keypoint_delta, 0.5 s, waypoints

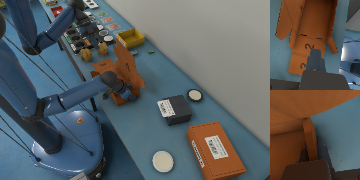R -15 752 574, 43 87 25, 51 0 -86, 13. L -210 602 801, 38 81 -45, -82 8 -56, 0. Base. Camera 1578, 0 77 64, 100 0 0

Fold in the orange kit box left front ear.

R499504500507500492497500508 L478523399461533556463532553 B500500500
